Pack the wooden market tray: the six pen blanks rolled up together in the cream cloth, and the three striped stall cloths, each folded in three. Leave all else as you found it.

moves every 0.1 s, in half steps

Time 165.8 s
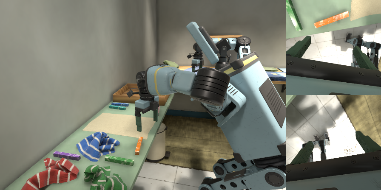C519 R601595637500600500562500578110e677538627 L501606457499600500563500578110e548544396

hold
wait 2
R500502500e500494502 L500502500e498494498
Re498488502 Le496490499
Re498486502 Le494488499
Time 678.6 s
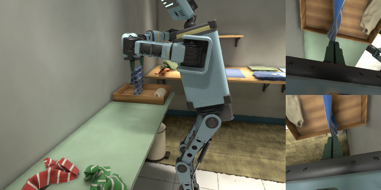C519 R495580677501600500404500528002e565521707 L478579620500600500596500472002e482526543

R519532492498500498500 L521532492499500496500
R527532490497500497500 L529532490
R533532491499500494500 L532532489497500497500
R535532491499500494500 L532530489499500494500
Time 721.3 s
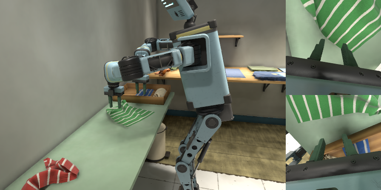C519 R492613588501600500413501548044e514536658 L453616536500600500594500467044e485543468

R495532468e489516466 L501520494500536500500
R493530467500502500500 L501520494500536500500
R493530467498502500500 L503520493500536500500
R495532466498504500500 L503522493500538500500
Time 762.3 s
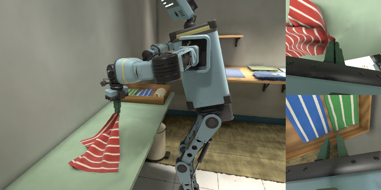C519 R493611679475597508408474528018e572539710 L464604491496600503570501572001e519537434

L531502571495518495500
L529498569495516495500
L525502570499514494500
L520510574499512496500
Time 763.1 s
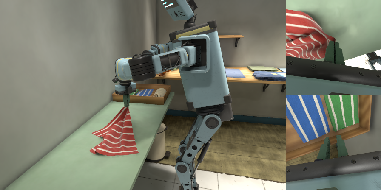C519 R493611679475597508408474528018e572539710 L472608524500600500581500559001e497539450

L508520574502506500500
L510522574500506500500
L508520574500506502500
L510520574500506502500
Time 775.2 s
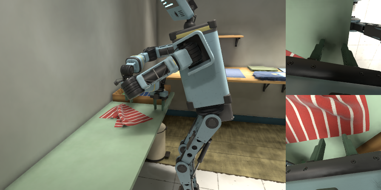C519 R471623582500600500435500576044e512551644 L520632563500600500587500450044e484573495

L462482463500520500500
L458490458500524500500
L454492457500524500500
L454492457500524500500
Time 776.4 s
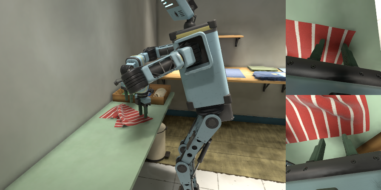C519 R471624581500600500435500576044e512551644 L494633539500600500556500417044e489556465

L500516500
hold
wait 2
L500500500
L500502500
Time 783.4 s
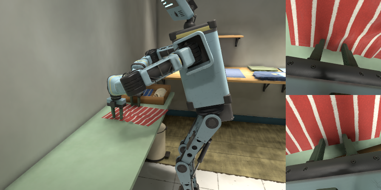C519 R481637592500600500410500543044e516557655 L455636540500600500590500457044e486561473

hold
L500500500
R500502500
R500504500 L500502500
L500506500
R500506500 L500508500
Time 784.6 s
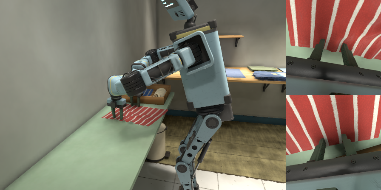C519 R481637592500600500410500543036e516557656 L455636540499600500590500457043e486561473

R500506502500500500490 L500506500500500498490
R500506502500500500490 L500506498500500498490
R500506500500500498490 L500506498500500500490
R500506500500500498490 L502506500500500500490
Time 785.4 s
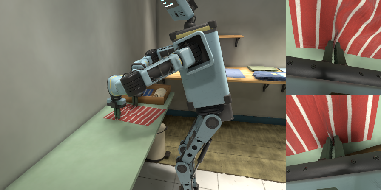C519 R481637592500600500410500543008e516557656 L455636540500600500590500457006e486561473

hold
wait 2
L500506500500500500505
hold
hold
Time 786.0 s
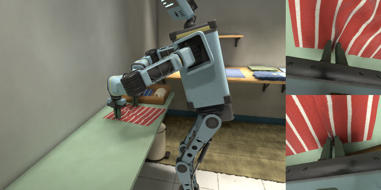C519 R481637592500600500410500543008e516557656 L455636540500600500590500457011e486562473

L500506498500500500497
hold
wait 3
R500504502 L502504498
R500502502 L502502498
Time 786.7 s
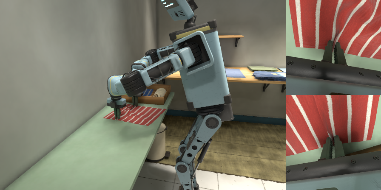C519 R481637592500600500410500543008e516557656 L455636540500600500590500457007e486561473

hold
L500502500
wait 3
R500502500500500500495 L500502500500500500495
hold
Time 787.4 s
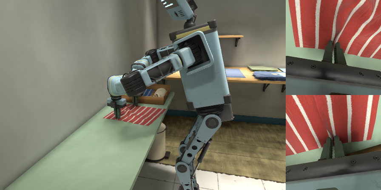C519 R481637592500600500410500543004e516557656 L455636540500600500590500457002e486561473

hold
hold
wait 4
R500486500 L502486498
R502466500 L503466497
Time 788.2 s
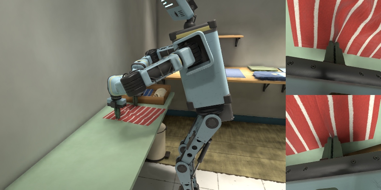C519 R481636592500600500410500543002e516557656 L455635540500600500590500457002e486561472

R502446500 L503446497
R504436499500500498500 L505438495500498498500
R504432501500498498500 L505432495
R504430501500496498500e496458509 L509430496500498498500
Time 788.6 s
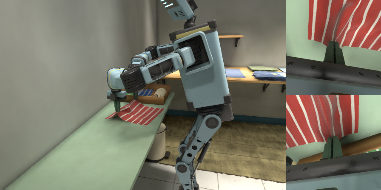C519 R482622592500600500409500542002e515550659 L456621539500600500591500458002e486556469

R505432503502496500500e496456509 L510430498500496500500
R505430503502496500500e498460509 L510432498498496500500
R506432501500496498500e500462508 L512434498498496498500
R504430501500496500500 L512432498500496498500
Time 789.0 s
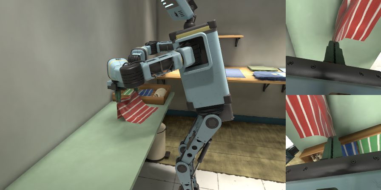C519 R483607592500600500408500540002e515540661 L459606539500600500592500461002e486549467

R505432503500496500500 L510432498500496500500
R503432503500496500500 L510432498500496500500e497468497
R502432510500496500500 L511432502500496500500e496466501
R501434516500496500500 L510434508500496498500
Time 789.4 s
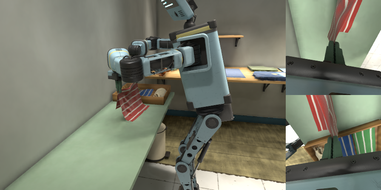C519 R483591593500600500407500537002e516532663 L461590538500600500593500463002e486543466

R499438525500494498500 L508438521500496498500
R497444535502494498500 L507440531500494500500
R494444540502494500500 L506442538500494500500
R495444542500494500500 L506442538500494500500
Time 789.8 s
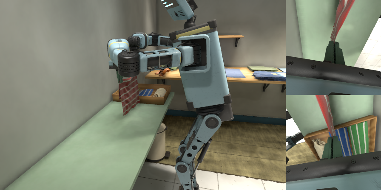C519 R483578600501600500406501533002e519526668 L463577545500600500594500467002e482537472

R495444542500496500500 L508442537500494500500e483452536
R495444542500496500500e519468523 L508442537500494500500e487444535
R495450544500494500500 L507448541500494500500e488452539
R496458548 L504456546500496500500e491450543
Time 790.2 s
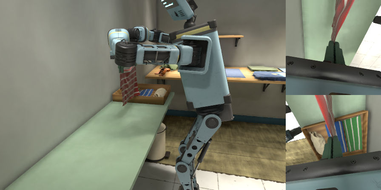C519 R482565610500600500404500529002e523519674 L464564553500600500596500472002e479527480

R498478558502498500500 L502476557e488464552
R498486566 L500488566
R498498570 L500500569
R499498572 L501496571
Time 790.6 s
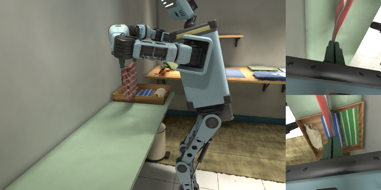C519 R482562624500600500404500528002e529519682 L465560567501600500596499472002e476522493

R499498572 L501496571
R500498569 L500498569
R500496569 L500498569
R498496570e533500532 L498498570e502488567
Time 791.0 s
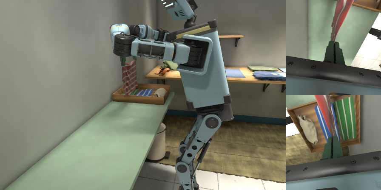C519 R482561639500600500404500528002e537521690 L465560583501600500596499472002e475521508

R498498570e533498528 L498498570
R500498569 L501498571
R500498569 L501498571
R498500570 L500500569
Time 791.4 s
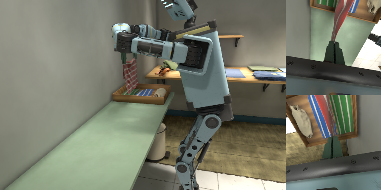C519 R482561655501600500404501528002e544522696 L465559598501600500596499472002e477519524

R500506569 L502506569
R502512569 L502512569
R502516569 L502516569
R502518567e528506517 L504518567
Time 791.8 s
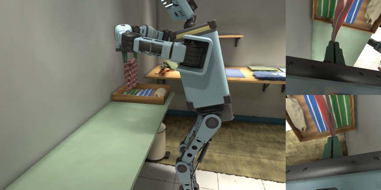C519 R482563670501600500404501528002e550524701 L465561614501600500596499472002e481520540

R502524557 L504524556
R501530545 L501530545
R501534524 L500534527
R500530508 L500530510
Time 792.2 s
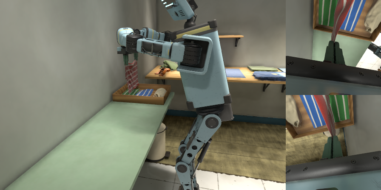C519 R483569680501600500404501528002e555527703 L466568624501600500596499472002e486523550

R498516500 L500518500
hold
hold
hold
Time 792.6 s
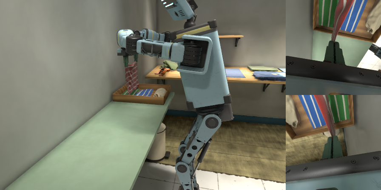C519 R483571681501600500404500528002e555528704 L466570624501600500596499472002e486525550

hold
hold
hold
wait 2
R504510499 L504508499
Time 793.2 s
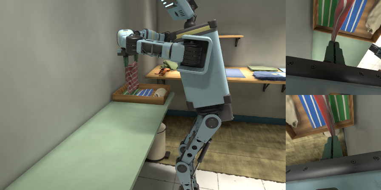C519 R483572680501600500404500528002e555528704 L466570624501600500596499472002e486525550

R506520499 L506520499e494502493
R509530496 L509530496
R515532495 L515530493
R523522493 L523522491
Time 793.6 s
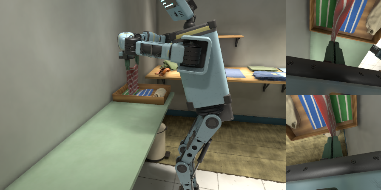C519 R485578680501600501404500528002e557530705 L469576623500600500596500472002e484527548

R533514491e527500511 L532514489
R539508490e529498512 L539510490
R538508488e529500512 L538508488
R539512490498500498500 L538512488
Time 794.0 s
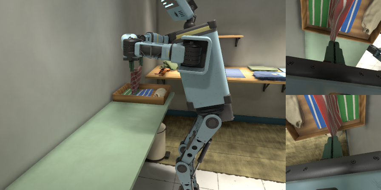C519 R494580677500600500404500528002e563531707 L477579620500600500596500472002e482528544

R539508490498500498500 L538508488500500498500
R541512489499500496500 L541512489499500496500
R539512490499500496500 L539512490499500496500
R537512490499500496500 L536512488499500496500
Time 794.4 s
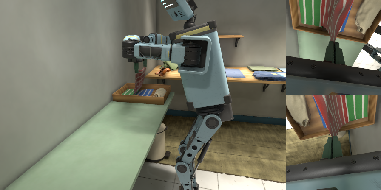C519 R502583675502600499404502528002e569532709 L486581618502600500596498472002e481530541

R536514488499500496500 L536514488499500496500
R534520489499500496500 L535518491497500497500
R531524491499500496500 L531524491497500497500
R529528494499500496500 L529528492499500494500
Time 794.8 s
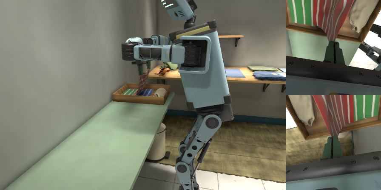C519 R510587672505600499404505528002e573534711 L493586616505600498596495472002e480533540

R527530492497500495500 L527532492e499512496
R525532493 L525532493499500496500
R523532493499500496500 L525532493499500496500
R523536493499500496500 L525536493499500494500
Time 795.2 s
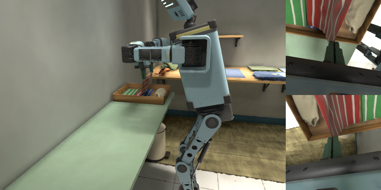C519 R515594671508600498404509528002e576536711 L499593614508600498596491472002e480536540

R523534493499500496500 L523534493499500494500
R523534493499500494500 L521532493499500496500
R521534493 L521534493499500496500
R521534493499500496500 L521534493499500496500
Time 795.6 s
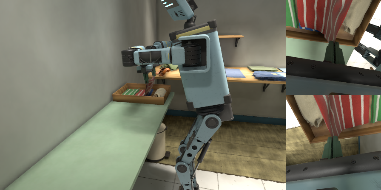C519 R520602669512599497405512528002e578539712 L503601613512599497595488472002e480541539

R522532495497500497500 L523532493497500497500
R518526496497500497500 L517524494499500496500
R512518498 L512518498
R505508497 L505510497
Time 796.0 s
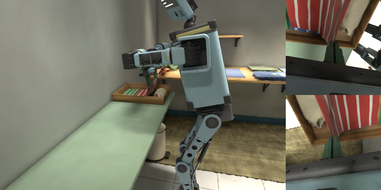C519 R524607668514599496405514528002e580540712 L507606612514599496595486472002e480545539

hold
L500500500
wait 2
R496508501500500498500 L496508501498500498500
R493516504499500494500 L493516504497500495500
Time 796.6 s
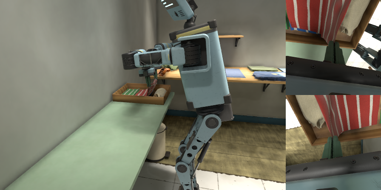C519 R523608668514599496405515528002e579541712 L507606612514599496595485473002e481546539

R485518505498500492500e477500497 L485518507498500492500
R477516507499500494500 L477514509499500494500
R471510508499500494500 L471510510499500494500
R470506511499500494500 L470506511499500494500
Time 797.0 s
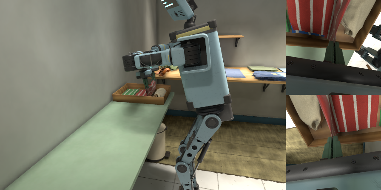C519 R519611670519598495406520528002e573541710 L502610613519598494594480473002e481549540

R466504511499500494500 L468504511499500494500
R465506509499500494500 L465506509499500496500
R468508511497500497500 L465508509499500496500
R468508511497500497500 L468508511501498496500
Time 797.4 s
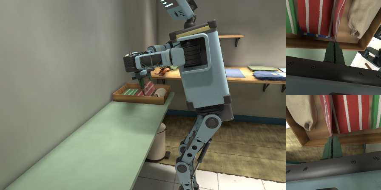C519 R511613672523597493407525527002e566543708 L494611615523597493593476473002e483550542

R467510509495500497500 L470510513503498495500e504500511
R467512509495500497500 L468514511503500495500
R470516511496502499500 L469516509503500495500
R471520508496502499500 L471520508501498496500
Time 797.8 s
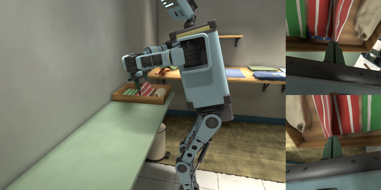C519 R504615675526596489408528527002e561545706 L488614618527596495592472473002e484551545

R473522508 L473522510502498498500
R473524508498500498500 L475524509502500498500
R477528509498500498500 L475526509502500498500
R479530507 L479528508
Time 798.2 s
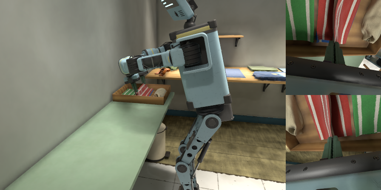C519 R499621677527595487408530527002e555548703 L482619620530595496592470473002e487554549

R481530506498502500500e479508488 L481530506502498500500
R482530504 L483532506
R486524503498500500500 L486526503502500500500
R491518504 L493516504502500502500
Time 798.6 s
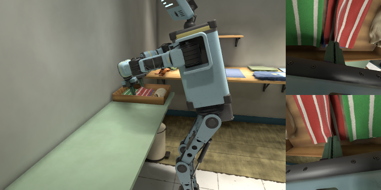C519 R495627678527595486409530527002e551550701 L478626621531595498592470473002e490557552

R494508501 L494508501
hold
hold
hold
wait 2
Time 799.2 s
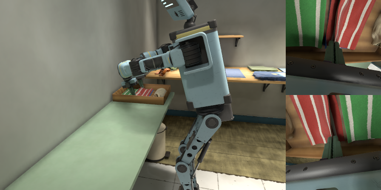C519 R494628678527595486408530527002e551551700 L478627621530595498592471474002e490558552

R500502500500500500524 L500500500500500498524
L500502500
R500502500 L500502502
R498502500 L498502502
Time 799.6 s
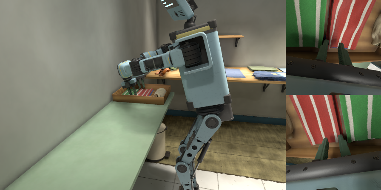C519 R494628678527595486408530527026e551551700 L478627621531595498592470474026e491558553

hold
hold
hold
R498484502500500502500 L498484498500500502500
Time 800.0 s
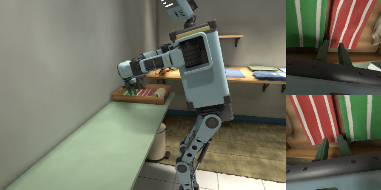C519 R494628678527595486408530527026e551551700 L477627621530595498592470474026e491558553

R495468505501500504500 L492468500501500504500
R491462506501500506500 L490462500501500506500
R493466504501500504500 L492466500
R497478503 L494480499500500502500
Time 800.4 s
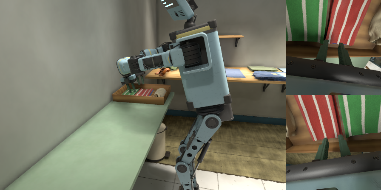C519 R492621679523596486407526527026e552548701 L476619621527596499593473473026e488554551

hold
R500502500 L500500500
hold
R500498500500500502540 L500496500500500500540
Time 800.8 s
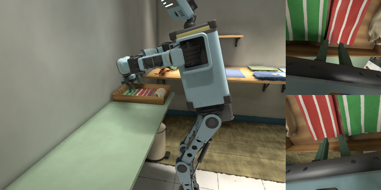C519 R492621679523596486407526527027e552547702 L475619621527596499593474473027e488554551

R502484502501500504540 L501484496501500504540
R505468503504500507540 L502468491502500510540e478474472
R509454502506500511540 L503450487503500514540e472462463
R511444504507500513540 L506440480503500516540e471458459
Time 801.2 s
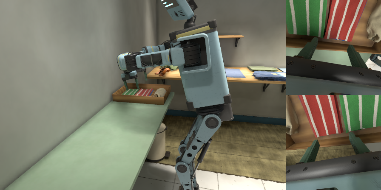C519 R494613680517598490406519528085e556544704 L476610619519598501595482473084e484549545

R519442510505500513533 L508442470503500514533
R526446515504500511500 L510448461502500510500
R535452519506498507500 L510452453503500505500
R538452523505498505500 L512454448503500505500
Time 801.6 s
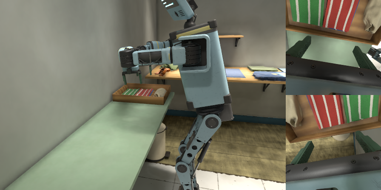C519 R500601683509599494405511528110e567539709 L478599610511599503596490473110e478542533

R540454524505500505500 L511454447503500505500
R540454524503500505500 L513456448503502503500
R542454524503500505500 L513456448503500503500
R539454522505500505500 L512456448503500505500e492468442
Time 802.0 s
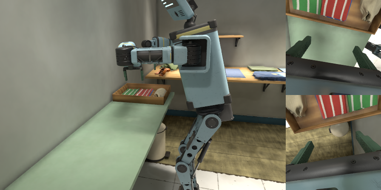C519 R509590688504600497404505528110e579536712 L481589598507600506596495473110e475536520

R539456522505500505500 L511454447503500505500
R537456521503500505500 L512458448501500504500
R530466518503500503500 L510466459501500504500
R519476514502500502500 L507476474
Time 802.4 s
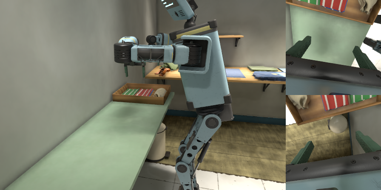C519 R516582692501600500404501528110e589534713 L483580588503600508596500473110e474530508

R510488508 L501488487
L499498496500500500500
R500502500500500500500
hold
